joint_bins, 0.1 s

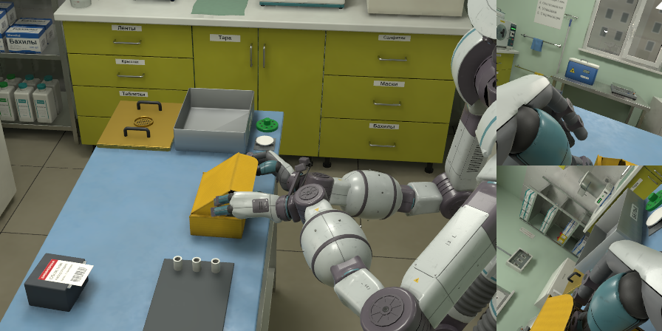R joints 14 10 -16 110 -63 -50 155, 712 -227 104, 99 15 -4, 15 -99 -1, 0, tips 22 48 153, 31 67 155, 6 70 153. L joints 66 45 -79 119 -13 -63 136, 712 30 149, 57 -59 -58, -81 -51 -28, 24, tips 21 -36 154, 30 -80 155, 6 -81 155. Torso joints 534. Base. Camera 511 1496 1247, 8 -83 -55, -100 -10 0

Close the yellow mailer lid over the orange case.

128 128 128 128 128 128 128 1 128 128 128 128 128 128 128 128 128 143 124 122 118 156 140 107 52 128 128 128 128 128 128 128 128 128 128 128 128 128
